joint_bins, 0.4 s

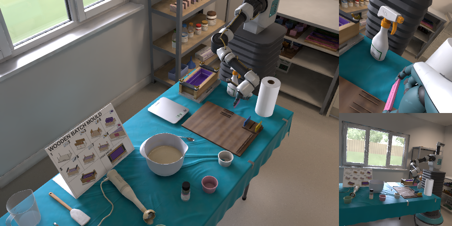R joints -11 72 82 105 -100 -103, 212 -527 131, -26 -4 -97, -15 99 0, 43, tips 15 7 124, 15 87 125, 6 45 63, -10 42 56, -22 42 51. Torso joints 407. Base. Camera 964 -1947 1434, -50 55 -67, 74 68 0

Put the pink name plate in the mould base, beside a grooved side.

131 126 126 126 125 128 74 128 128 128 128 128 128 128 128 128 128 128 128 128 128 128 128 44 165 120
